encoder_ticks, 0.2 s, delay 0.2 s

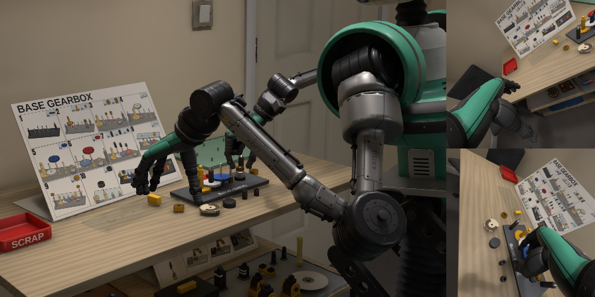R joints 86 35 -95 114 47 -58 53, 459 28 94, 0 1 -100, 80 60 1, 13, tips 15 27 124, 15 67 126, 7 43 74, -10 40 66, -21 39 59. L joints -21 33 58 134 64 -91 -8, 315 456 174, 0 0 -100, -100 0 0, 96, tips 15 12 123, 21 -106 124, 4 -106 125, -13 -107 122, -28 -104 102. Torso joints 231. Base. Camera -413 1284 580, 57 -77 -28, -80 -59 0
3024,2444,972,3342,2585,1389,2652,13,15,27,124,15,67,126,7,43,74,-10,40,66,-21,39,59,1805,2424,2713,3575,2771,1008,1962,96,15,12,123,21,-106,124,4,-106,125,-13,-107,122,-28,-104,102,231,0,0,2048

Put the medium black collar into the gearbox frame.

2964,2440,945,3328,2505,1418,2678,13,15,27,124,15,66,125,7,43,74,-10,40,66,-21,39,60,1805,2424,2713,3575,2771,1008,1962,96,15,12,123,21,-106,124,4,-106,125,-13,-107,122,-28,-104,102,231,0,0,2048
